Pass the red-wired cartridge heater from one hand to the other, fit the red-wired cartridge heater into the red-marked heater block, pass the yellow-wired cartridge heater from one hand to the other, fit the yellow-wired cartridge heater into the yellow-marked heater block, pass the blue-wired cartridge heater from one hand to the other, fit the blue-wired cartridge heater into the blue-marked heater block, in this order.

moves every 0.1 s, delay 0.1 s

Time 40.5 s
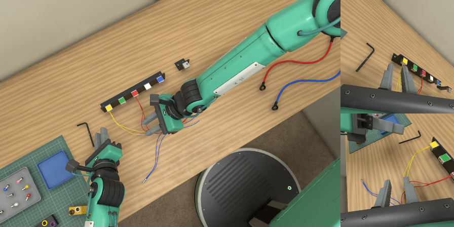C577 R482709283436570469467511594027e579605326 L446706281474553581567450555018e461652149

R500502469508485494500 L489493483511490490500
R500502469507485494500 L488494482511490489500
R499502470507485494503 L488494481512490489500
R499502470508485494500 L489494482512490490500
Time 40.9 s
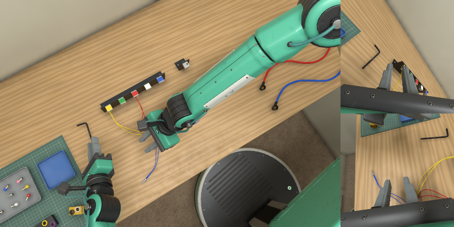C577 R481711270450580465447504585028e574608322 L440703273469544584549431554021e466653139

R500503468508485494500 L489494482511489490500
R500505467508485494500e483519486 L488494482511489489500
R499508467507485494500e483527489 L488494482511490489500
R498515468505488496500e482535490 L489494483511491490500
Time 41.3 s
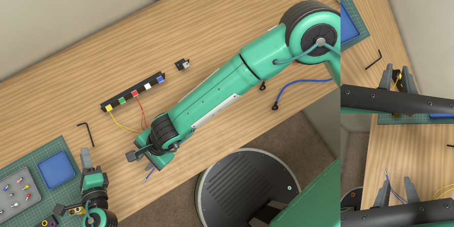C577 R480713256466588466429500571030e568613316 L435701265462534586529416546021e470653132

R498521469504492497500e483537489 L490494484510491492500
R498520477e487534492 L493495488507493494500
R499515486e492526496 L495496492505495495500
R501508494e497514499 L499498496
